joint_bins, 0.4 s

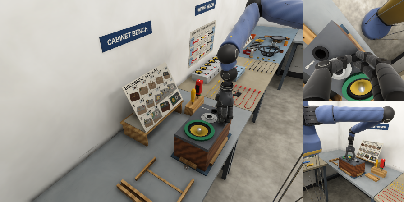R joints 96 54 -118 136 -68 -12 45, 488 -254 205, -2 6 -100, -55 83 6, 6, tips 0 -15 175, 15 16 177, -15 11 177. Torso joints 901. Base. Camera 437 629 890, 40 -73 -56, -90 -44 -6

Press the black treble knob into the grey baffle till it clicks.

126 128 128 127 129 127 127 0 128 128 128 128 128 128 128 128 128 128 128 128 128
